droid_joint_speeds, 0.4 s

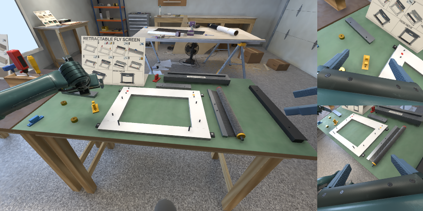R joints 14 65 21 111 -81 86 -23, 438 -364 225, 53 55 -65, 71 -70 -1, 110. L joints 77 51 -74 95 -144 78 70, 630 340 136, 68 33 -65, 43 -90 0, 110. Torso joints 368. Base. Head 2 38. Camera 116 3 449, 79 3 -61, 4 -100 0

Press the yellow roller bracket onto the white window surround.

[0.00, 0.00, 0.00, 0.00, 0.00, 0.00, 0.00, 0.00, -0.23, -0.01, -0.07, -0.03, -0.22, -0.19, 0.17, 0.46, 0.000, 0.000, 0.000, 0.000, 0.00, 0.00]
